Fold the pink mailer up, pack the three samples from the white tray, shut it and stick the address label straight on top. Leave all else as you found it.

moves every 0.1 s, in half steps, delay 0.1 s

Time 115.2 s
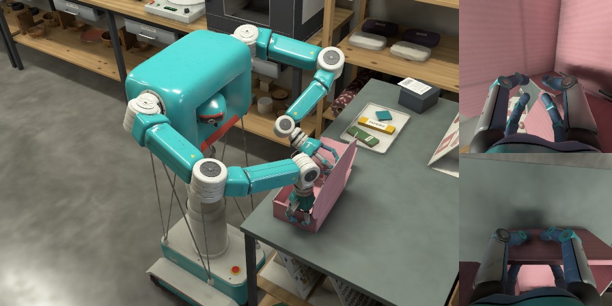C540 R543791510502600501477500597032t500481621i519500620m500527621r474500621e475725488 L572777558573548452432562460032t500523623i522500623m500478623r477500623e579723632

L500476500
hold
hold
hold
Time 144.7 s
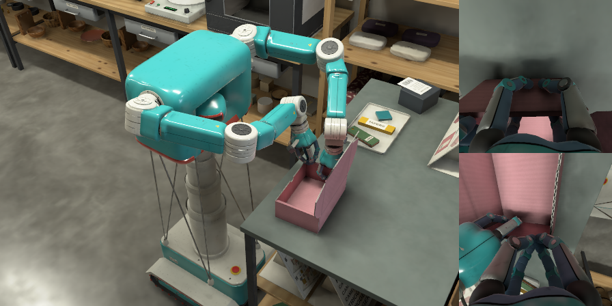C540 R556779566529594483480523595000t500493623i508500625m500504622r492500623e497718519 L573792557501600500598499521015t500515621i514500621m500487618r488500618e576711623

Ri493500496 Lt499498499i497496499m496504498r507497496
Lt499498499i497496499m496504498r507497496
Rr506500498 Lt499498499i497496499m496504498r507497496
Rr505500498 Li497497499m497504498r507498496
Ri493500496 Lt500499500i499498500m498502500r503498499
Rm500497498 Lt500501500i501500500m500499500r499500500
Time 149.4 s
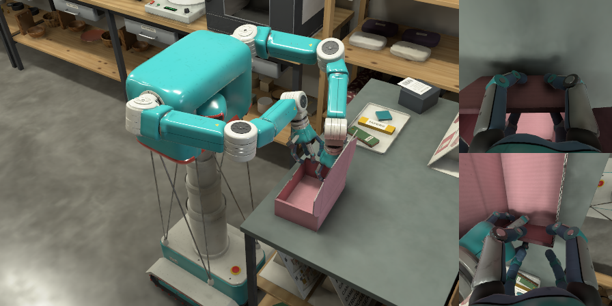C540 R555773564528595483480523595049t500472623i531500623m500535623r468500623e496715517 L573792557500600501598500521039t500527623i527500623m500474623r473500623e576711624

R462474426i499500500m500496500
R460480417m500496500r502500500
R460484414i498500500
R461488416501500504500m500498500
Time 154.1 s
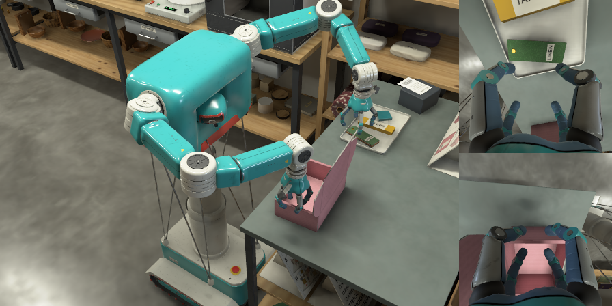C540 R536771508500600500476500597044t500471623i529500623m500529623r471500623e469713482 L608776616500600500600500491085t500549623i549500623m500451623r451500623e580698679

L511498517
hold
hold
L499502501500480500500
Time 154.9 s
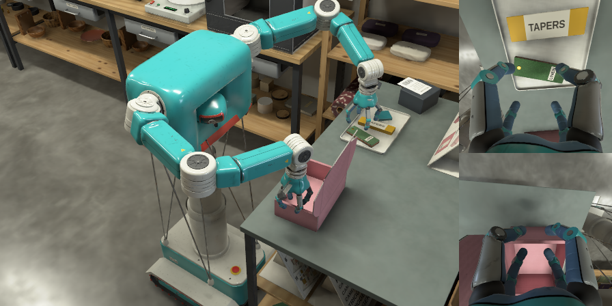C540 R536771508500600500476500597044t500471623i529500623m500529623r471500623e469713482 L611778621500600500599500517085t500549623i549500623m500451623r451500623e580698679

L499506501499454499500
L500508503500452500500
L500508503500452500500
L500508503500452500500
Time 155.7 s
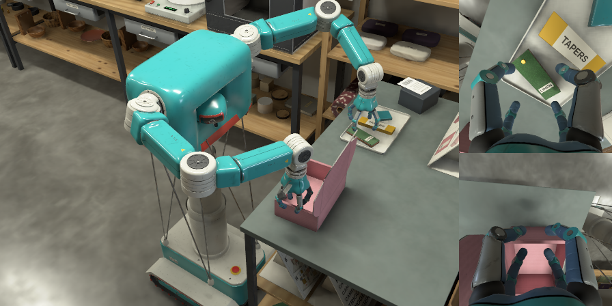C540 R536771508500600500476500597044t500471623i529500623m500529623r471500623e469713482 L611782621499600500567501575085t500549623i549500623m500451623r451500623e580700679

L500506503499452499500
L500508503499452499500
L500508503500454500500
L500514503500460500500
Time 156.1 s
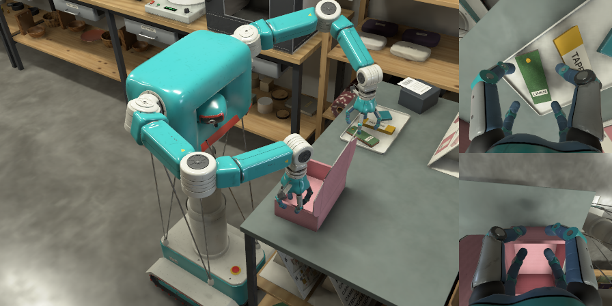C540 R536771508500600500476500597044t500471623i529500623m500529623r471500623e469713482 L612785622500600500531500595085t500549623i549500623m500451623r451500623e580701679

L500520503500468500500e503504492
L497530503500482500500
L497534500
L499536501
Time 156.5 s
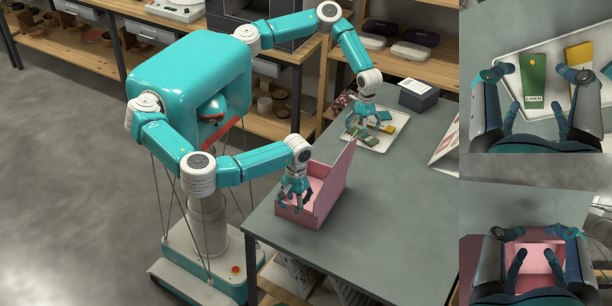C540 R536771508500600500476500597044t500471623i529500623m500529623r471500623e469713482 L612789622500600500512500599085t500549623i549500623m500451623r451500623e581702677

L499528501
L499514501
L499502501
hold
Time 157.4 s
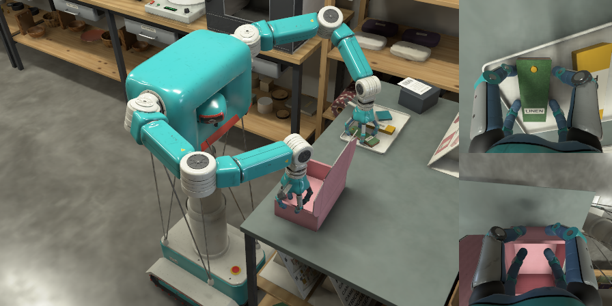C540 R536771508500600500476500597044t500471623i529500623m500529623r471500623e469713482 L612796622500600500512500599070t500541624i542500623m500457623r458500623e582705676

Lt500496499i495500499m500505499r505500499
Lt500489497i484500496m500516496r515500496
Lt500482494i474500491m500526492r525500492
Lt500480494i471500490m500528491r527500491
Lt500481494
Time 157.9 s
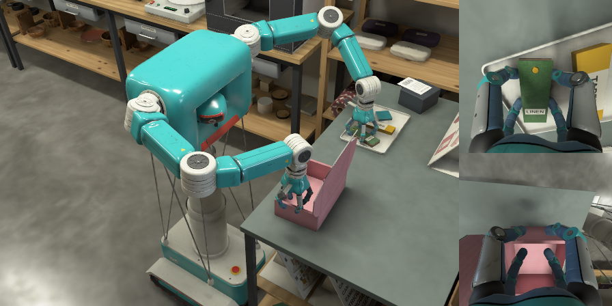C540 R536771508500600500476500597044t500471623i529500623m500529623r471500623e469713482 L612796622500600500512500599061t500537623i537500623m500462623r464500623e582705676

Li473500491
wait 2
L499478501
L497458497
L490442490
L482438481
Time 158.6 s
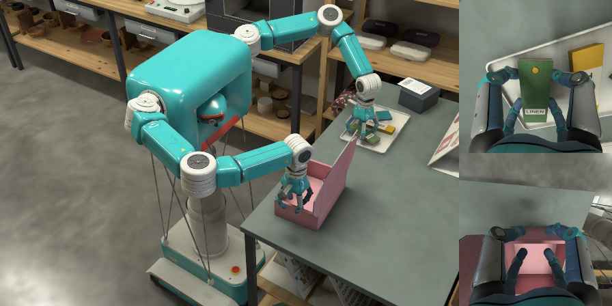C540 R536771508500600500476500597044t500471623i529500623m500529623r471500623e469713482 L611791621500600500513500599061t500537623i537500623m500462623r464500623e581702677

L472438471500504500500
L464442462500512500500e497468489
L453452451500526500500
L445464439500538500500
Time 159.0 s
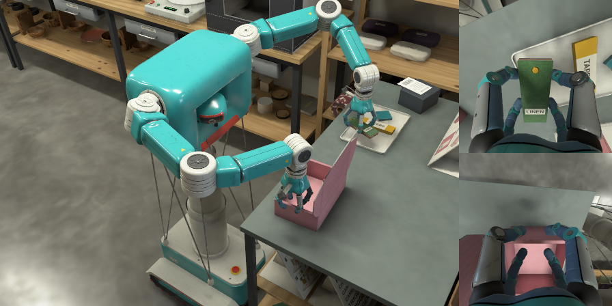C540 R536771508500600500476500597044t500471623i529500623m500529623r471500623e469713482 L606780616500600500517500599061t500537623i537500623m500462623r464500623e580697676

L438474432500548500500
L434478428500552500500
L432480426500554500500e506492439
L434480425500554500500e503490434
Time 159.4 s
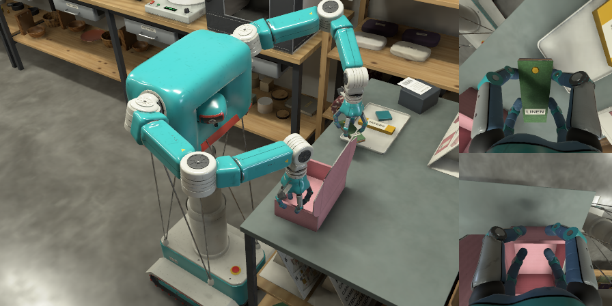C540 R536771508500600500476500597044t500471623i529500623m500529623r471500623e469713482 L593774601500600500548500587061t500537623i537500623m500462623r464500623e582695668

L434482425500554500500e502498432
L435484423499552501500e499502429
L440488422499544501500e493498421
L443490419500536500500e489502416
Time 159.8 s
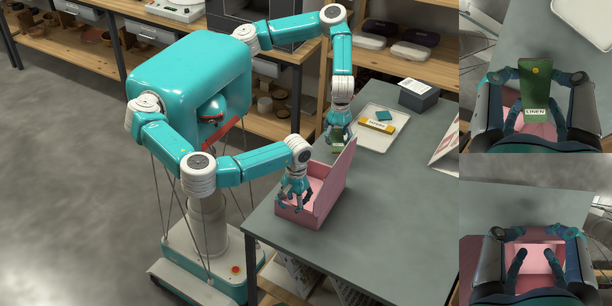C540 R536771508500600500476500597044t500471623i529500623m500529623r471500623e469713482 L579771585500600500579500561061t500537623i537500623m500462623r464500623e582694653

L445494417500530500500e486512416
L448498414500526500500e480512412
L450500412499522499500
L450500412499520499500
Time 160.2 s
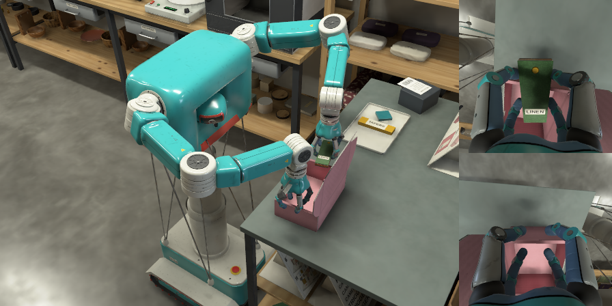C540 R536771508500600500476500597044t500471623i529500623m500529623r471500623e469713482 L568770566500600500592500540061t500537623i537500623m500462623r464500623e579695634

L451500414499520501500
L453502415499518501500
L459510425500512500500m501527491e455518427
L468514440499508499500m501527491
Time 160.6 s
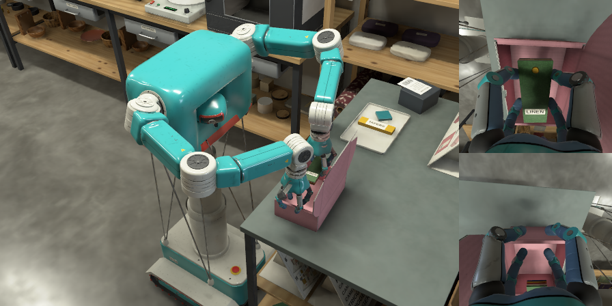C540 R536771508500600500476500597044t500471623i529500623m500529623r471500623e469713482 L556771545499600500597501525061t500537623i537500623m500462623r464500623e568700611

L481510466m501526491
L493502490m501526491
Lm502526491
Li473501491m502526491r526501491
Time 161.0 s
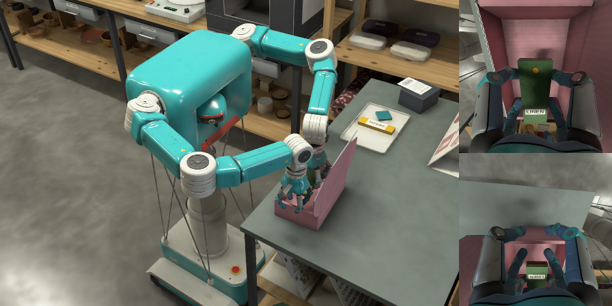C540 R536771508500600500476500597044t500471623i529500623m500529623r471500623e469713482 L553773538500600500597500523061t500537623i537500623m500462623r464500623e565702607

L499502501i473501491m502526492r526501491
L500524500i473501491m502526492r526501491
L499550501i473501491m502526491r526501491
L499562501i473501491m502526491r526501491
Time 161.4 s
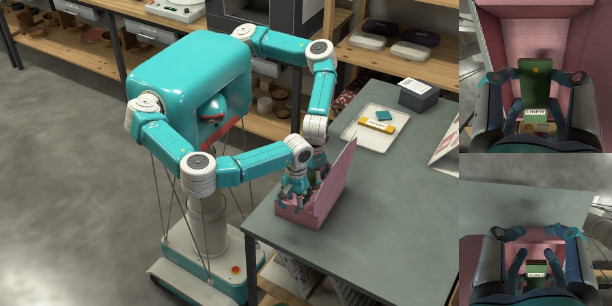C540 R536771508500600500476500597044t500471623i529500623m500529623r471500623e469713482 L553777538500600500597500523061t500537623i537500623m500462623r464500623e565706607

L499562501i473501491m502526491r526501491
L499556501i473501491m502526492r526501491e493530493
L499548501i473501491m502526492r526501491
L497534500i473501491m502526492r526501491
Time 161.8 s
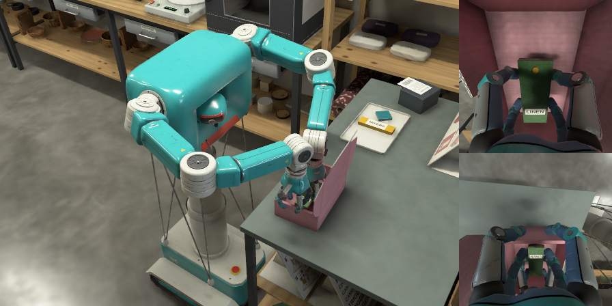C540 R536771508500600500476500597044t500471623i529500623m500529623r471500623e469713482 L553790538500600500597500523061t500537623i537500623m500462623r464500623e564712605

L499524501i473501491m502526491r526501491
Li473501491m502526491r526501491
L499500501i473501491m502526492r526501491
Li473501491m502526492r526501491
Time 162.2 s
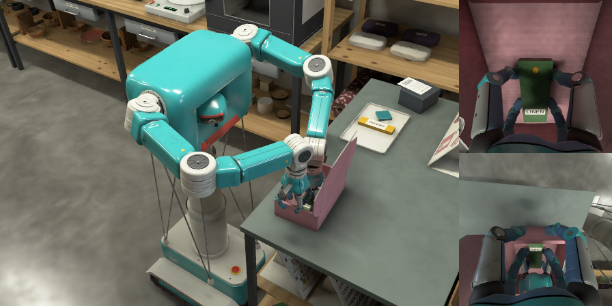C540 R536771508500600500476500597044t500471623i529500623m500529623r471500623e469713482 L553796538500600500597500523061t500537623i537500623m500462623r464500623e563716605

Li473501491m502526492r526501491
Lt500486496i479501494m502520494r520501494
Lt500495499i493500499m501507499r507500499
Lt500501500i501500500m500499500r499500500
Lt500502500i502500500m500498500r498500500
Lt500503500i503500500m500497500r497500500
Lt500504500i503500500m500497500r496500500
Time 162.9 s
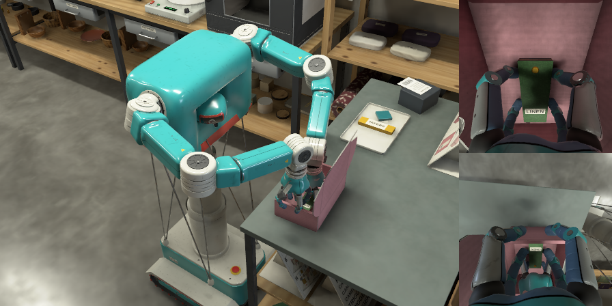C540 R536771508500600500476500597044t500471623i529500623m500529623r471500623e469713482 L553796538500600500597500523067t500539623i540500623m500459623r461500623e563716605

Lt500508500i508500500m500492500r492500500
Lt500507500r492500500
Lt500504500i504500500m500496500r495500500
hold
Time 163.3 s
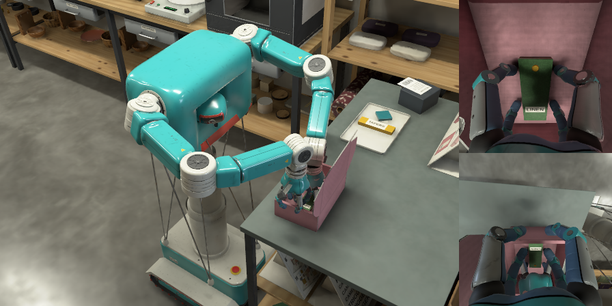C540 R536771508500600500476500597044t500471623i529500623m500529623r471500623e469713482 L553796538500600500597500523080t500547623i546500623m500453623r454500623e563716605

Lm500501500
hold
L499492501
L497466503
L496438501
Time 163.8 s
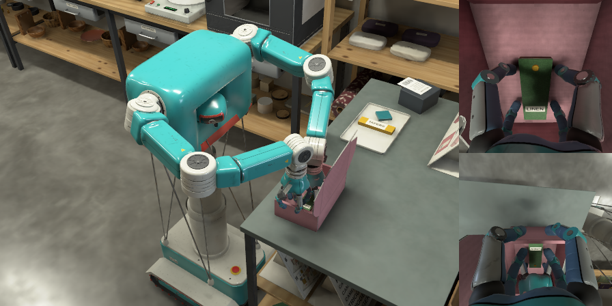C540 R536771508500600500476500597044t500471623i529500623m500529623r471500623e469713482 L553795538500600500597500523080t500547623i547500623m500453623r453500623e563715605

L496424501
L497424506
L502432514500496500500e512454516
L511440526500488500500e516454526
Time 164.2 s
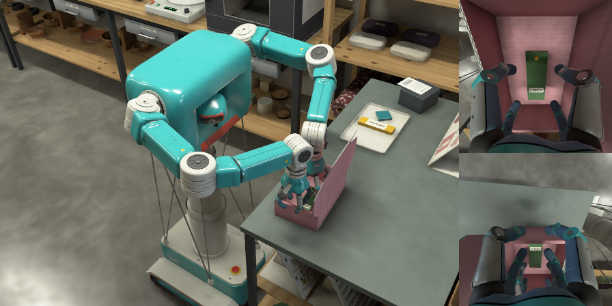C540 R536771508500600500476500597044t500471623i529500623m500529623r471500623e469713482 L553779539500600499597500523080t500547623i547500623m500453623r453500623e565707607

L524454546501480501500
L535468563501472501500
L545480576500464500500
L550486585500460500500e538474580
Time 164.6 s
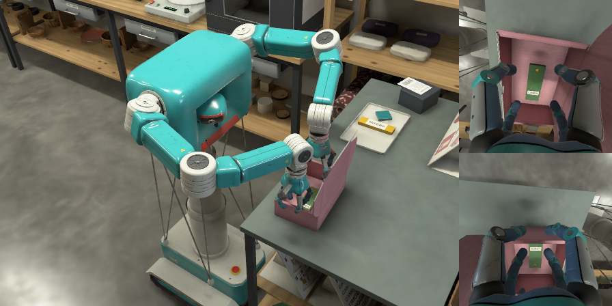C540 R536771508500600500476500597044t500471623i529500623m500529623r471500623e469713482 L559771550500600500592500540080t500547623i547500623m500453623r453500623e571699616

L552488589500460500500
L552488589501460499500
L553490588501464499500
L554492586500470500500
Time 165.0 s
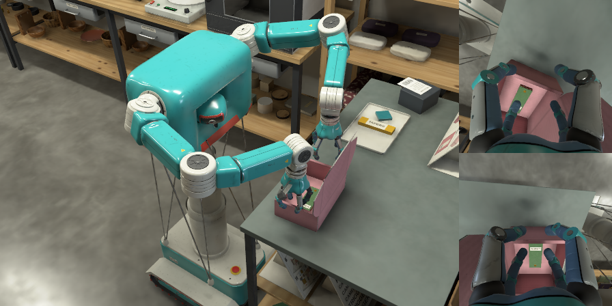C540 R536771508500600500476500597044t500471623i529500623m500529623r471500623e469713482 L570769569500600500576500565080t500547623i547500623m500453623r453500623e579694635

L557496583e512490585
L562502582501500501500
L566504578501514501500
L567508577501522501500
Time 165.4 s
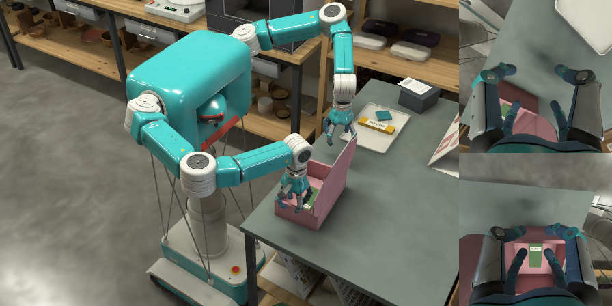C540 R536771508500600500476500597044t500471623i529500623m500529623r471500623e469713482 L585769589499600500572501570080t500547623i547500623m500453623r453500623e582693657

L568508574500526500500
L569508575501528499500e496506556
L569508575501530499500e495506549
L568510574500530500500e493508548
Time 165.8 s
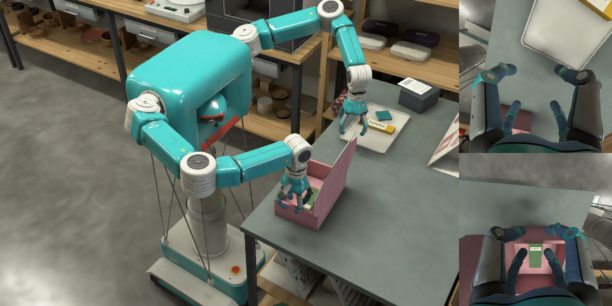C540 R536771508500600500476500597044t500471623i529500623m500529623r471500623e469713482 L601772605500600500585500553080t500547623i547500623m500453623r453500623e581695670

L569510575500528500500e493510542
L568510574500528500500e493510537
L569508572500528500500e494510531
L569510575500528500500
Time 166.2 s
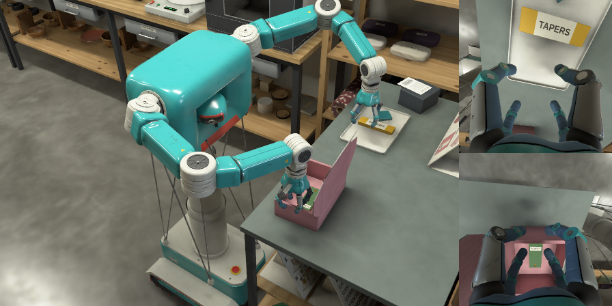C540 R536771508500600500476500597044t500471623i529500623m500529623r471500623e469713482 L614774619500600500593500537080t500547623i547500623m500453623r453500623e580697677

L569510575500528500500
L563508569500526500500
L539502543500518500500
hold
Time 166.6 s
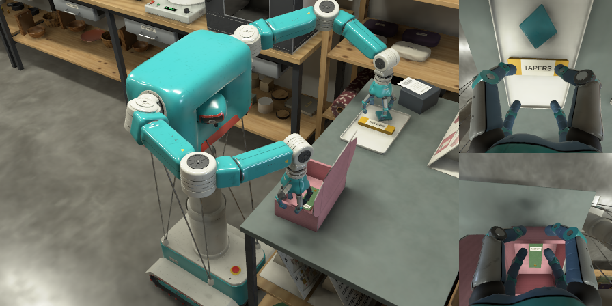C540 R536771508500600500476500597044t500471623i529500623m500529623r471500623e469713482 L628777635499600500598501518080t500547623i547500623m500453623r453500623e579700682

L499498501
hold
L499498501
hold
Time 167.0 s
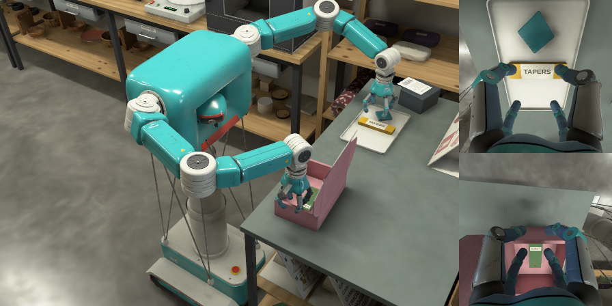C540 R536771508500600500476500597044t500471623i529500623m500529623r471500623e469713482 L629777635499600500599501517080t500547623i547500623m500453623r453500623e579701682

L499510499
L500536500
L500552503
L500554503e504524490
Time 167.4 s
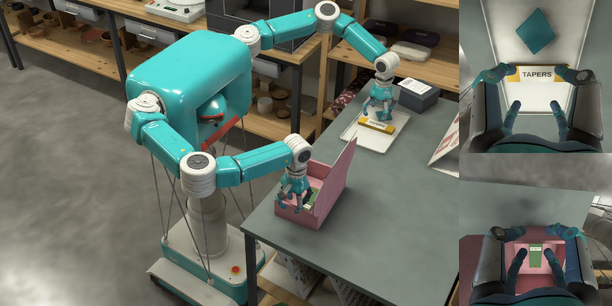C540 R536771508500600500476500597044t500471623i529500623m500529623r471500623e469713482 L629784635499600500599501517080t500547623i547500623m500453623r453500623e580704681

L497548500e505518487
L497540500
L499532501
L499526501
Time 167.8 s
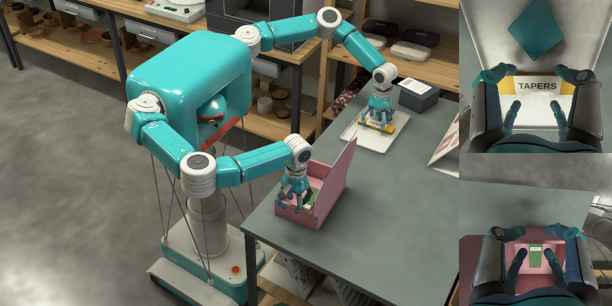C540 R536771508500600500476500597044t500471623i529500623m500529623r471500623e469713482 L629793635499600500599501517080t500547623i547500623m500453623r453500623e581707679

L499518501
hold
hold
hold
Lt500491500i491500500m500509500r509500500
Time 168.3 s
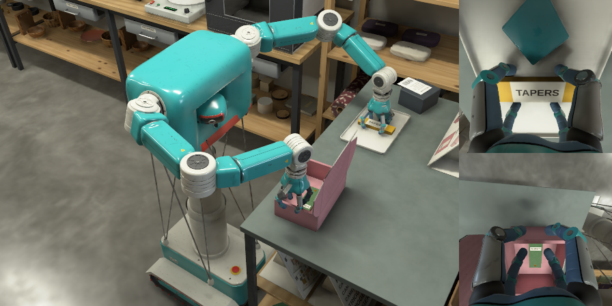C540 R536771508500600500476500597044t500471623i529500623m500529623r471500623e469713482 L629796635500600500599500517080t500547623i547500623m500453623r453500623e581710678

Lt500488500i488500500m500512500r512500500
Lt500488500i488500500m500512500r512500500
Lt500488500i488500500m500512500r512500500
Lt500494500i494500500m500506500r506500500
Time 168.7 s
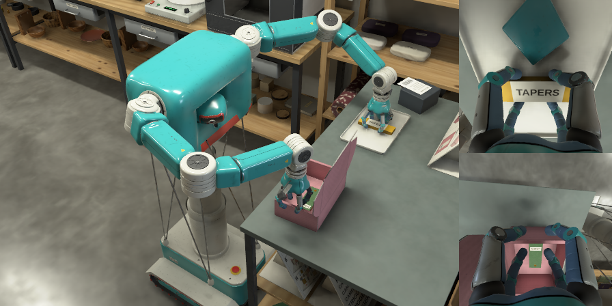C540 R536771508500600500476500597044t500471623i529500623m500529623r471500623e469713482 L629796635500600500599500517059t500536623i536500623m500464623r463500623e581710678

Lt500493498i490500497m500511497r511500497
Lt500486495i480500493m500522493r521500493
Lt500481492i473500488m500529488r528500488
Li474500490r527500490
Lm500527489
hold
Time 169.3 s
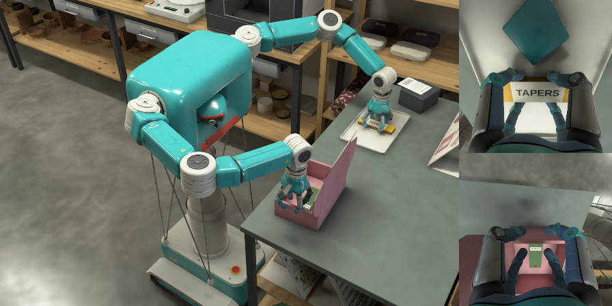C540 R536771508500600500476500597044t500471623i529500623m500529623r471500623e469713482 L629796635500600500599500517053t500533623i533500622m500466623r466500622e581710678

hold
L499478499
L497458497
L490442490
L481438483500498500500
